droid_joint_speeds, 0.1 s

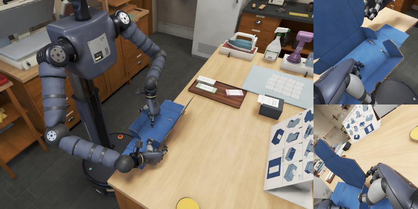R joints 29 37 -38 70 113 -54 10, 546 -143 971, -32 90 -30, 92 22 -32, 34, tips 15 13 125, 15 80 125, 6 44 74, -10 40 67, -21 39 59. L joints 34 30 -69 112 38 -76 64, 367 10 917, -43 -18 -89, -89 24 38, 72, tips 15 12 123, 15 -106 123, 6 -44 74, -10 -40 66, -22 -39 59. Torso joints 847. Base. Camera 870 -669 1799, -39 62 -68, 85 52 -1

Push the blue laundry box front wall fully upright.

[-0.23, 0.06, 0.09, 0.33, -0.03, 0.21, -0.15, 0.65, 0.000, 0.000, 0.000, 0.000, 0.000, 0.000, 0.000, 0.000, 0.000, 0.000, 0.000, 0.000, 0.000, 0.000, 0.000, 0.19, -0.04, -0.16, -0.07, 0.11, -0.05, -0.50, 0.25, 0.000, 0.000, 0.000, 0.000, 0.000, 0.000, 0.000, 0.000, 0.000, 0.000, 0.000, 0.000, 0.000, 0.000, 0.000, -0.001, 0.000, 0.000, 0.00]
